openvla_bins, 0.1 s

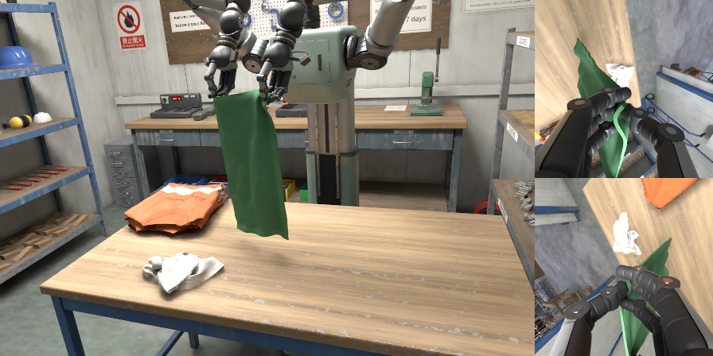R -159 -259 1268, -21 97 -11, 64 22 74, 0, tips 0 -3 143, 23 0 143, 0 13 148, -23 0 144. L -4 -224 1131, -32 95 -1, -57 -21 -80, 0, tips 0 4 142, 23 -1 144, 0 -14 147, -23 -3 144. Base. Camera 1449, -8 -94 -33

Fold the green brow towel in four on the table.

128 128 128 128 128 128 0 128 128 128 128 128 128 128 128 128 128 128 128 128 128 128 128 128 128 0 128 128 128 128 128 128 128 128 128 128 128 128 128 128 128
